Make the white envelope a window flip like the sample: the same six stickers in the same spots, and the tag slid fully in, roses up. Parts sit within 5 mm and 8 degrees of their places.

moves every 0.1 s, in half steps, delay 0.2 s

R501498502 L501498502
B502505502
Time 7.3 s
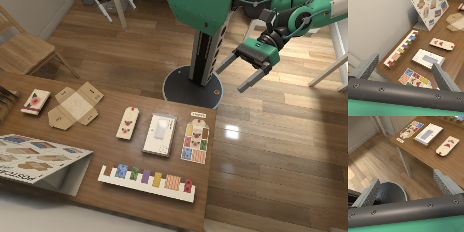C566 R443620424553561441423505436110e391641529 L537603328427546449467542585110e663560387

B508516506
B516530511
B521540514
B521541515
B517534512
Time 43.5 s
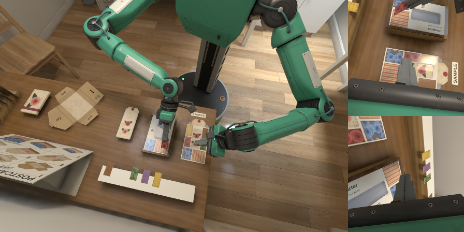C566 R484670305486570430487429431000e420619401 L516673301440579513521500598000e634652327

R443522558512500498500 L399508524
R464526539508500499500 L400510524500498500500
R485520519 L404514521
R494506508 L410512521e409520498
L426510518
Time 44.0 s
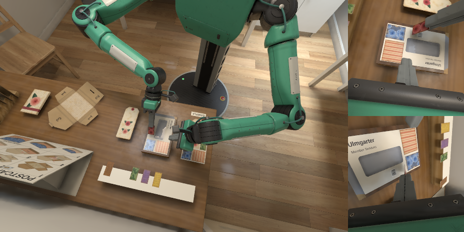C566 R471676318487576436486435425000e409619413 L489676307440579513521500598000e610657323

L446508515
L471502509
R503498501
hold
hold
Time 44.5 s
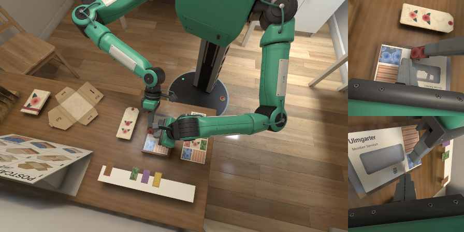C566 R471676318487576436486435425000e409619413 L477678309440579512520500598000e598659323

R500508494501500497500 L499500503
R499516485 L493502504501502502500
R499516485 L489506506
R499512492 L487508506
R501510502 L486512509
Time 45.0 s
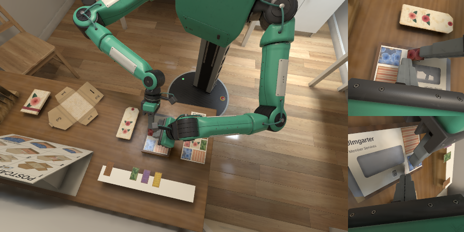C566 R471678316488577437485436425000e410620412 L475679310439578513521500598000e597660324

R501512510 L486516509
R502514512500502500500 L488520508
R501514508 L490522508
R501508504 L495522504
L498520501
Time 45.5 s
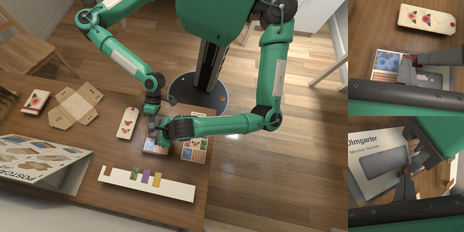C566 R472682317488577437485436425000e410623412 L472684312439578513521500598000e594662325

L503514501
hold
L503510501
hold
R501496502500500500525
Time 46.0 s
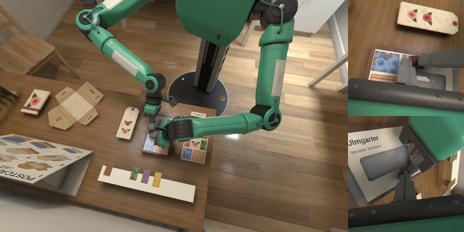C566 R472683317487577437485436425000e411623412 L471685312439578513521501598000e595662326

hold
hold
hold
R501498504
R502498508
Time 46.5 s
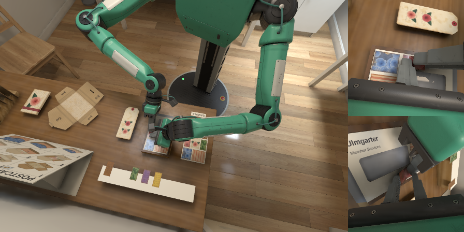C566 R472682317487577437485436425025e411623412 L471685312438578513522500598000e595663326

R503498516
R501494516 L502508499
R502490512 L504504499
R498492488 L520488496
R495500470 L539472491
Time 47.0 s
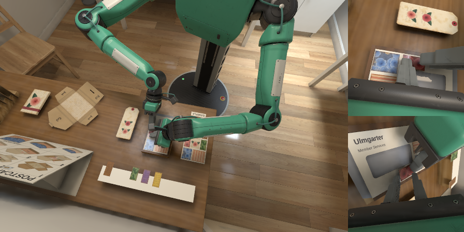C566 R472681320487577437485436425025e410623413 L471685312439578513522500598000e594662326

R495510472 L551462490
R498516486 L553466494
R499504490 L543476497
R498490486 L528484497
R496498482e507494489 L518490496
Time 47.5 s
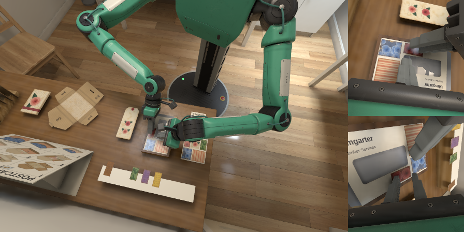C566 R471683314487577437485436425025e411623411 L483678309439578513521500598000e604659324

R498512486 L510494499
R498510494
hold
hold
hold
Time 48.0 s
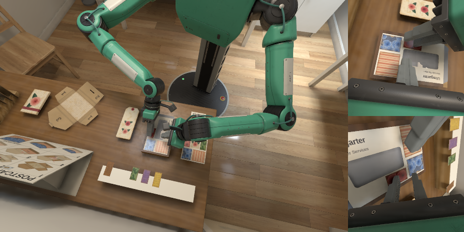C566 R470683312487577437485436425024e413623410 L485677309439578513521500598000e607659324

hold
R499494496 L525498494
R498484492497500499500 L548496486
R491474473492500501500 L565494481499500498500
R483466453484500503500 L566494483499500498500
R472470427478500505500 L556494486
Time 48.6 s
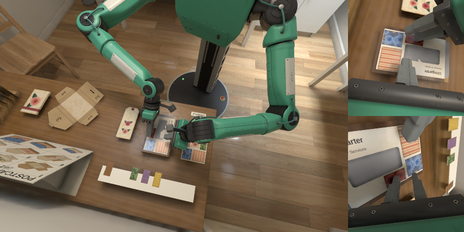C566 R470682310488577437485436425025e413622409 L492677307440579513521500598000e614657324

R467480412474498504500 L541498491
R465490406472498505500e524518477 L522498497
R467496410472500505500 L506498500
R477502428478500505500
R485506448484500503500
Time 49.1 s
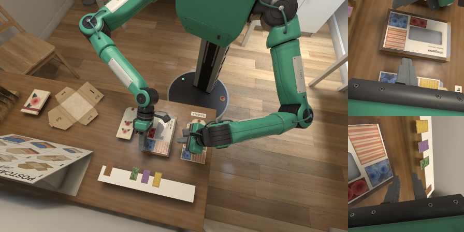C566 R462677289485562423488421440025e418625405 L503677304440579513521500598000e622656325

R493502473
hold
R499498503498500501500
R499498504
hold
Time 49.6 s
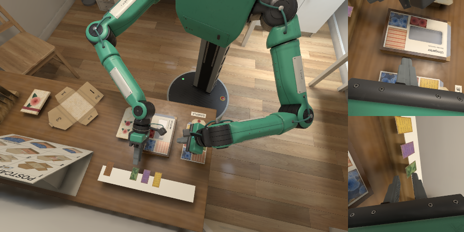C566 R459678279484554417490416447025e421628402 L503677303440579513521500598000e622656325

R500498500
R496502487
R494504475498502501500
R492504469
R495504472
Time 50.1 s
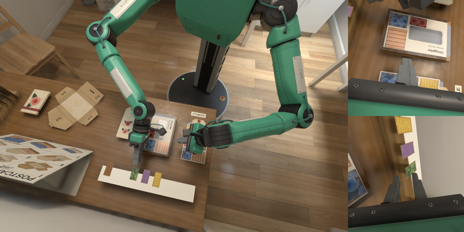C566 R459678277484553417490415448025e423629401 L503677303440579513521500598000e622656325

R495500485
hold
hold
hold
R501498502499500498475
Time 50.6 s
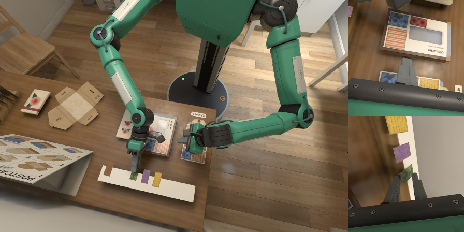C566 R458679272483553417490415448025e425629398 L503677303440579513521500598000e622656325

hold
hold
hold
R501498502
R499490504
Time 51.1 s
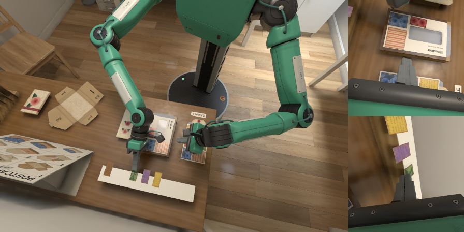C566 R458679272483553417489415448000e425629398 L503677303440579513521500598000e622656325

R499478504
R499466504
R500460506
R501456508
R501456516e490472501
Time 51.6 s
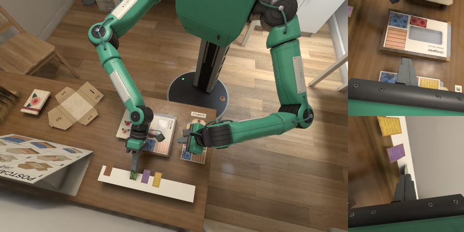C566 R458674272484553417489415448000e424626399 L503677303440579513521500598000e622656325

R509464539504500501500e479470513
R518478563510500499500e471474522
R534490579514500498500
R549500585516500497500
R561508583518498496500
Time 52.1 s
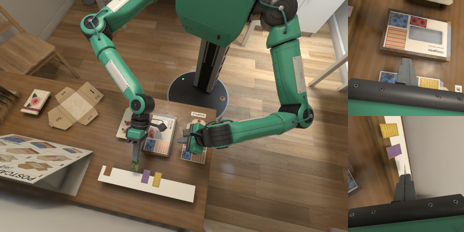C566 R462666283484558420488418443000e418619403 L503677304440579513521500598000e622656325

R568512581518498496500
R571516578518500496500
R573518575516500497500e513500487 L497498503
R570520572516500497500 L485496505
R563520566516500497500 L471496509500498500500
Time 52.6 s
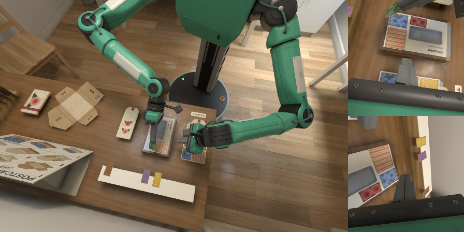C566 R479670304486569429487428432000e418619403 L503677303440579513521500598000e622656325

R545526548514500498500 L464502512
R529526531510500497500 L466508511
R514516517 L479506507
hold
hold
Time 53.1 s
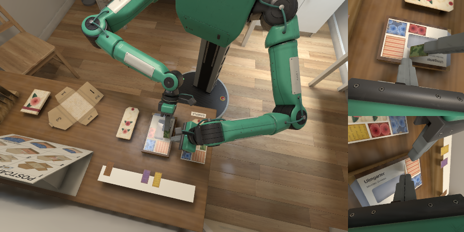C566 R490676314488576437485435425000e421621401 L495678305440579513520500598000e616657324

hold
R498506494501500502500 L497500503
R498514488 L494502506
R500516487 L490506508
R500512494 L487508511499502503500
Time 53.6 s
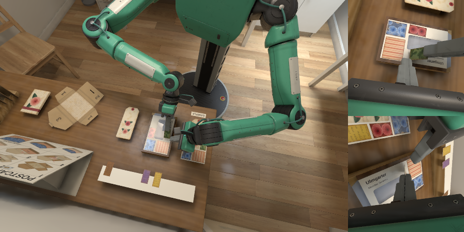C566 R490677313487577437486436425000e421622400 L495678305440579513520500598000e615657324

R501510502500500500500 L485512511
R501512510 L485516511500500500500
R502514512 L487520511
R501514510 L488524508
L494524506
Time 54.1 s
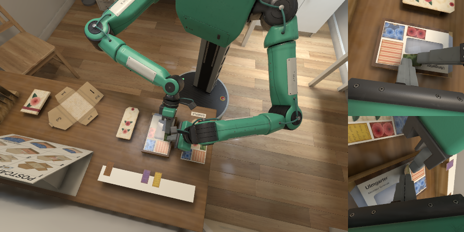C566 R490681313487577437486436425000e422624400 L491682307439579513521500598000e613659325

L499520503
R501498502 L501512502
hold
hold
hold
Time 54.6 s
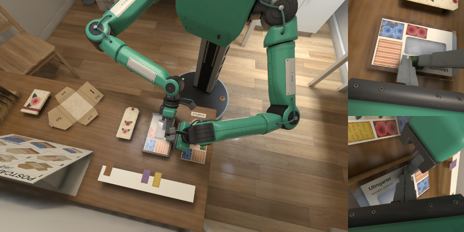C566 R490683313487577437486436425000e422625400 L490685308439578513521500598000e612661326

R499496503500500500525
hold
hold
hold
R500498506
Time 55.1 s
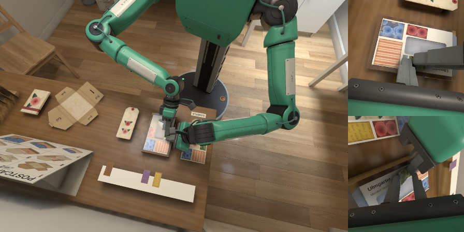C566 R490682313487577437486436425025e422625400 L490685308439578513521500598000e612661326

R502498512
R503494516
R502490514 L500506500
R498492501 L510496499
R493498477 L528478495
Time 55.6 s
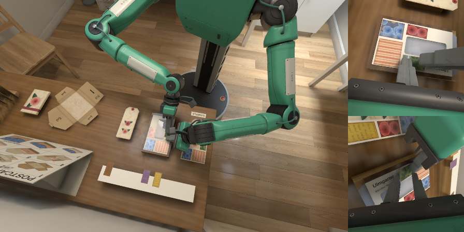C566 R491681316487577437486436425025e421625401 L490685308439578513521500598000e612661326

R492508469 L544464492
R498516480 L552462492
R499512490 L547472495e535490503
R496494489 L537480497
R494494483 L525488498
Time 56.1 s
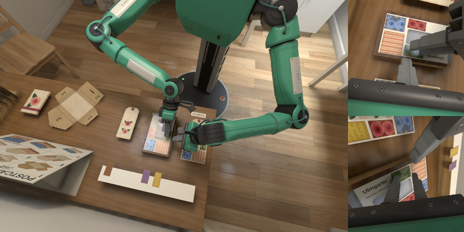C566 R490683311487577437486436425025e423626399 L500679306439578513521500598000e621657326

R496504482 L512492498
R497510490 L504496501
R497506499
L501498502
hold
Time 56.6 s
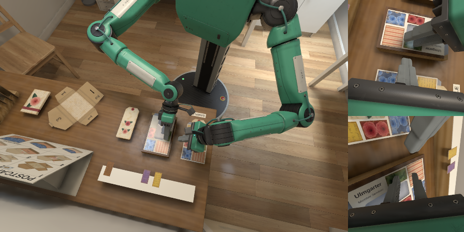C566 R489683308487577437485436425024e424626399 L504677305439579513521500598000e624656326

hold
R497494499 L525492513
R498484494498500501500 L552484523
R494472475492500501500 L571478532
R493466452484500503500e509488489 L574478535497500499500
R487472427478500503500e521494481 L562482530
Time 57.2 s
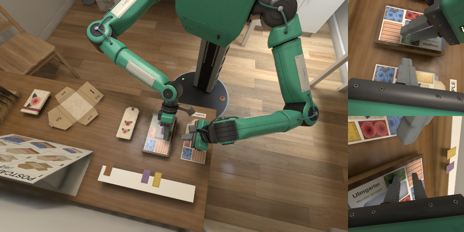C566 R489682306487576437486436425025e424624398 L511676308439579513521500598000e634654329

R482480407474498504500 L545486523
R479488402472498505500 L523492513
R481496407472500505500
R485502427478500505500
R490504449484500503500
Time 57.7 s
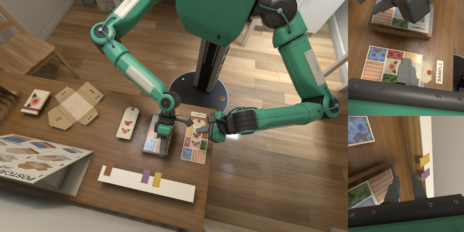C566 R485677284485561422489421440025e431626393 L524672313440579512520501598000e644650332

R496502474490500501500
hold
R499498503
R499498503
R497498499 L501498502
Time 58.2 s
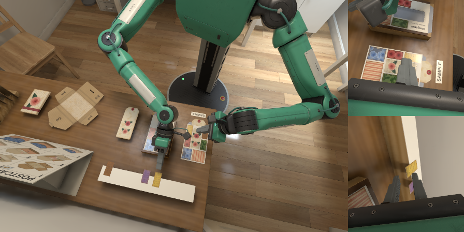C566 R483678274484553417490415448025e435629391 L524672313440579512521501598000e644650332

R496502487
R493504473
R491504467
R493502471
R495500485
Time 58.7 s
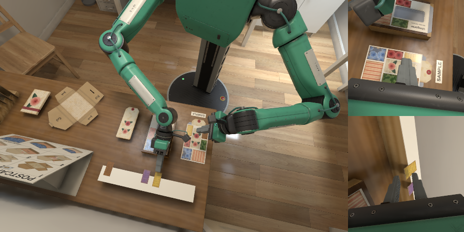C566 R482679270484553417490415448025e438629389 L524672313440579512521501598000e644649332

R499498496498500501500
hold
hold
R499498503500500500475
hold
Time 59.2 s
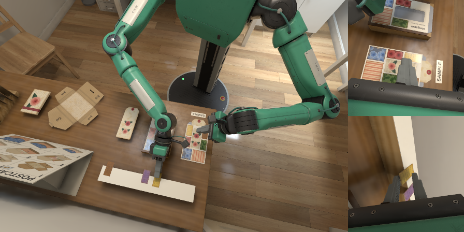C566 R481679267484553417490415448025e440629388 L524672313440579512521501598000e644649332

hold
hold
hold
hold
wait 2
R499496504
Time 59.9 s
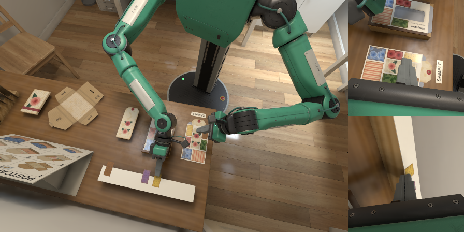C566 R481679267484553417490415448000e440629388 L524672313440579512521501598000e644649332

R499488504
R499478503
R499468503
R500462506
R501456510
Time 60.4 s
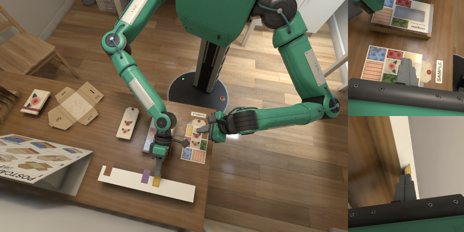C566 R481675267484553417490415448000e439627388 L524672313440579512521501598000e644649332

R503454516
R507464540504500499500e476472510
R507478567510500497500
R502486590512500498500
R497494602514500498500 L495498504
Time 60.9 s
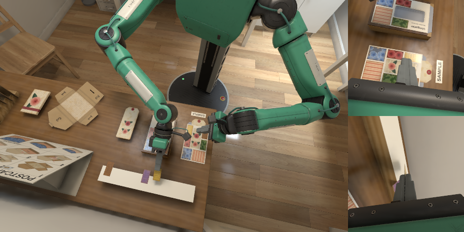C566 R482666275484555418490417446000e433621391 L524672313440579512521500598000e644650332

R490504606514502498500 L477500507
R486508606514502498500 L454500513
R481512605514500498500 L426502518500502500500
R480512605514500498500 L407506524
R481512605515500495500e455492548 L395506526500500500500
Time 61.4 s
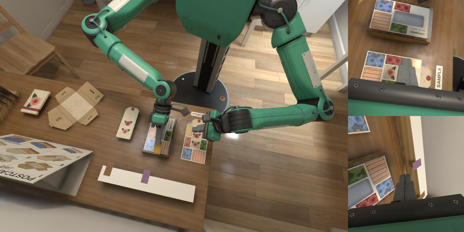C566 R480667301485565425488424436000e418619402 L515673315440579513521500598000e636653329

R483512604515500495500e455488550 L393508526
R483512602514500498500 L397512525
R485518595514500498500 L402516523503500501500
R487524571512500498500 L420514520
R493526544508500499500 L442512515
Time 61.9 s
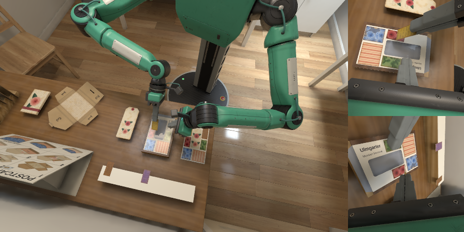C566 R476671327487574434486433427000e407617415 L488676321440579513521500598000e610660325

R499518521 L471506507
R501506508502502499500
L501498502
hold
R500500500
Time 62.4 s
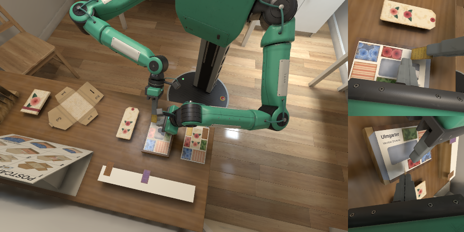C566 R475675333487577437485436425000e405619418 L480678323440579514521499598000e602662325

R499510492 L499500503497498499500
R499518484501500502500 L495502504
R499518484 L491504505
R499512490 L487508506
R501512502 L486512509
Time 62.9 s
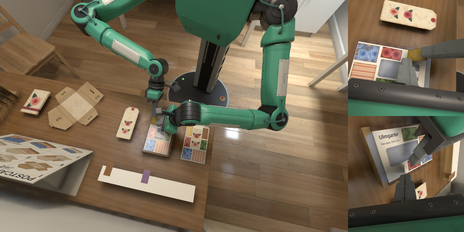C566 R474678330487577437485436425000e407620417 L478678324440579512521500598000e601662325

R504514511 L484516509
R504516513 L486520509
R501516508 L489522506
R499510504 L497524503
L501522502
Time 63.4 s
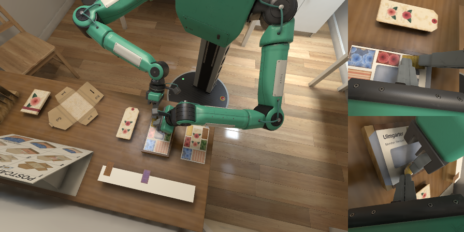C566 R475682331487577437485436425000e407623417 L475683325440579512521500598000e598664327

hold
L501510502
hold
hold
R503496503500498500525
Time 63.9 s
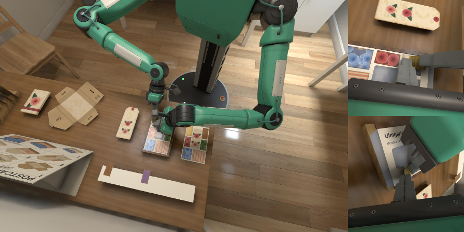C566 R474683331487577437485436425000e407623417 L474685325439578512521501598000e598665328

hold
R501496504500500500500
hold
R500498506
R502498514
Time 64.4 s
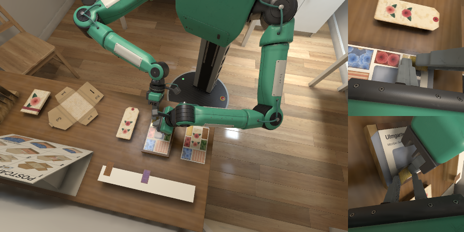C566 R475682332487577437486436425025e407623418 L474685325439578512521501598000e598665328

R504496520 L502508499
R504492518
R500492500 L512496498
R494496475 L530478495
R493506466499500498500 L544464492
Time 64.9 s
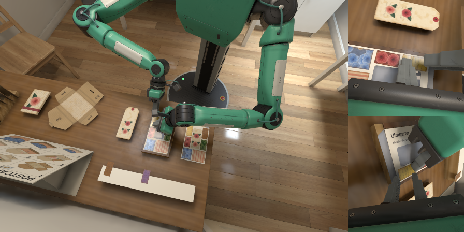C566 R475681334487577437486436425025e406623419 L475685325440579513521500598000e599665327

R497514478 L552462492
R498512488 L548472493
R498496488e505490490 L537480497
R497494484 L524488496
R497504484 L514494498
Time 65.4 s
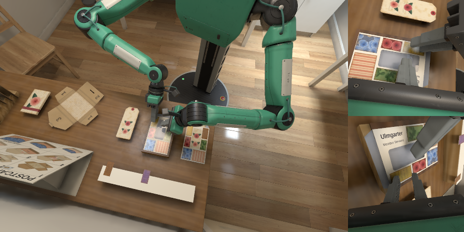C566 R474683328488577437485436425025e407623417 L486678323440579512520500598000e609661326

R499508490 L506496500
R499496498
R502492506 L501498502
R505492522
R507498527
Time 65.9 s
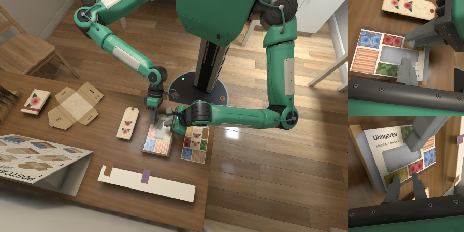C566 R473683326488577437485436425025e408623416 L488677322440579512521500598000e610661326

R503508516
R499510504
R500506500
hold
hold
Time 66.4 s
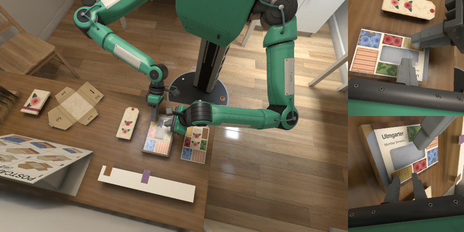C566 R474683329488576437485436425024e407624417 L488677323440579512521500598000e611660326

R500494500 L523498495
R494484496 L548498486
R480474477496500501500 L565496481
R461472458490500503500 L566496483
R439474440486500502500 L556498486
R423478426484500503500e491492511 L541498489
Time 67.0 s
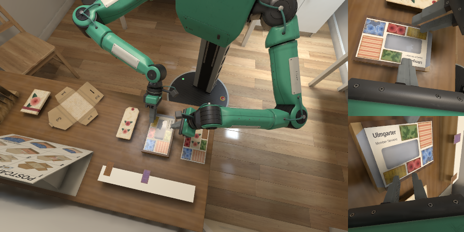C566 R470680324487575435486434427025e406621418 L500677319440579512520500598000e622658327

R418484422482498504500e496494506 L522498495
R418490422482498504500e499502503 L508498499
R416494422482500504500e502508499
R417496424482500504500e506512494
R422498422484500503500e511514488
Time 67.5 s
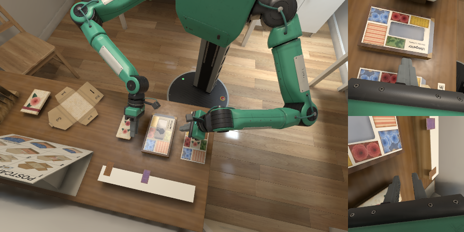C566 R449676304485564425488423437025e405621420 L506677317440579513520500598000e628657328

R429500424484500501500e517516480
R451504434486500502500
R471508449490498501500
R489506472494498502500
hold
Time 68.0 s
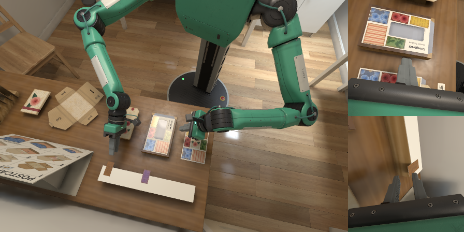C566 R433677285485554417490416447025e409624415 L506677317440579513520500598000e628656328

hold
hold
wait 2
R503498501
hold
hold
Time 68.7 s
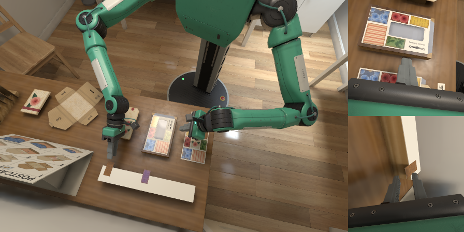C566 R433678284484553417491415448025e409625414 L506677317440579513521500598000e628656328

R501498502
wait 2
R496502489499502498500
R491506473499504498500
R490506468
R491504471498502501500
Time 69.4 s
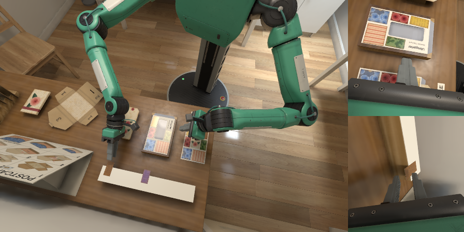C566 R432678281484553417489415448025e411625412 L506677317440579513520500598000e628656328

R495500485
hold
hold
hold
R501498502500500500475
hold
